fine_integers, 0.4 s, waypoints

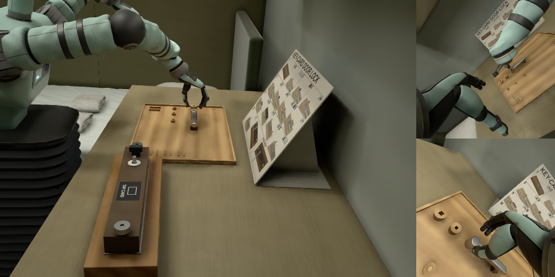R 595 23 883, 0 0 -100, 100 -9 0, 33, tips 13 16 104, 20 62 106, 6 62 105. L 384 132 1084, 0 0 -100, -100 0 0, 81, tips 13 10 103, 18 -89 104, 3 -90 105. Base. Camera 474 -1218 1327, 13 90 -41, 99 -12 5
59497,2266,88320,-23193,-21185,46,3314,1301,1621,10444,2036,6183,10559,570,6208,10548,38377,13238,108384,-22185,22204,-30,8060,1269,1031,10332,1784,-8902,10426,343,-8952,10525,0,0,0

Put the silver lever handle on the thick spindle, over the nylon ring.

59569,2312,85615,-23110,-21273,85,3294,1283,1636,10442,1988,6189,10560,573,6165,10551,38366,13242,108379,-22182,22202,-9,8060,1267,1030,10332,1784,-8902,10427,343,-8952,10525,-1,12,3
